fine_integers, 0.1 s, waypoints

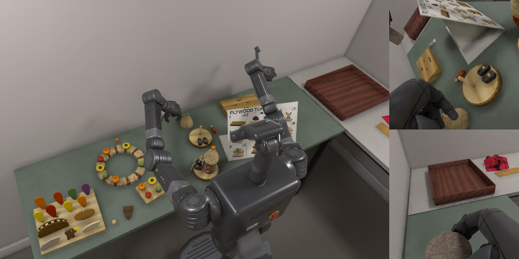R 624 -577 277, 55 -33 -77, -52 -86 0, 54, tips 15 10 124, 24 79 125, 6 79 125, -10 42 56, -22 41 51. L 598 15 187, 17 -4 -98, 23 97 0, 18, tips 15 -24 124, 15 -70 125, 6 -44 74, -10 -40 66, -22 -39 60. Base. Camera -370 525 1374, 55 -37 -75, -49 -87 7
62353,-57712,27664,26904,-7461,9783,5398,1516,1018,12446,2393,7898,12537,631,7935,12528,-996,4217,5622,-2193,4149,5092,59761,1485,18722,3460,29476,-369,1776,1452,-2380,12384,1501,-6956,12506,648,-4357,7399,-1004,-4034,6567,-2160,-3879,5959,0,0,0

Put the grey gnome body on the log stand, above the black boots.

62340,-57910,27569,26945,-7364,9837,3944,1609,3197,12162,2281,6797,12375,613,6814,12267,-1041,4165,5686,-2163,4149,5080,59724,1130,18548,3081,29758,-499,2200,1452,-1980,12384,1501,-7356,12506,633,-4283,7322,-1012,-4073,6495,-2136,-3875,5966,0,-57,-1
